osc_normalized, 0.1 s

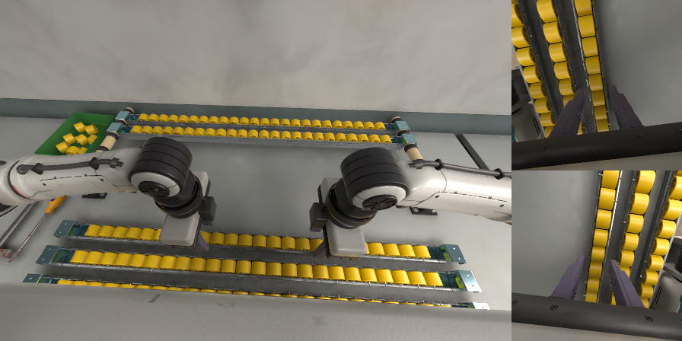R 285 -130 59, 0 0 -100, -100 1 0, 47. L 288 129 60, 0 0 -100, 100 -2 0, 47. Base. Head 3 54. Camera 143 4 523, 58 3 -81, 5 -100 0

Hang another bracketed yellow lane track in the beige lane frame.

[0.001, -0.001, -0.066, 0.000, 0.000, 0.000, 0.27, 0.002, -0.003, -0.066, 0.000, 0.000, 0.000, 0.27, 0.000, 0.000, 0.000, 0.000, 0.000]
